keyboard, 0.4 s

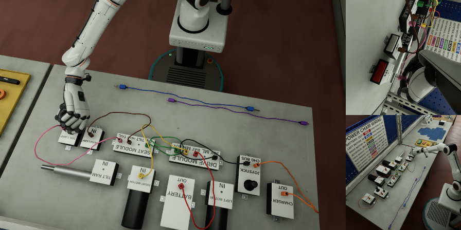R -445 846 277, -65 42 -63, 71 4 -71, 0, tips 24 51 154, 26 82 157, 9 64 89, -14 61 80, -31 59 72. Base. Camera 1790, 1 93 37, 100 -1 0

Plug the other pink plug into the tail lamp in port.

> a1 f19 w3 k1 e2 l2 x1
